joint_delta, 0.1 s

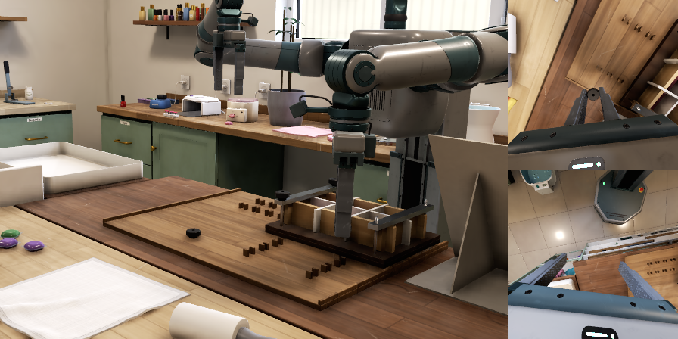R joints 91 46 -60 123 -71 115 -98, 468 -231 273, 0 0 -100, 0 100 0, 128. L joints 104 61 -112 67 -80 83 -29, 644 608 115, 1 0 -100, -55 -83 -1, 29. Torso joints 704. Base. Camera 1249 1432 425, -46 -87 -21, -89 46 3

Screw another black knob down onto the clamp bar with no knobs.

L534520495551494523880471 B500500500
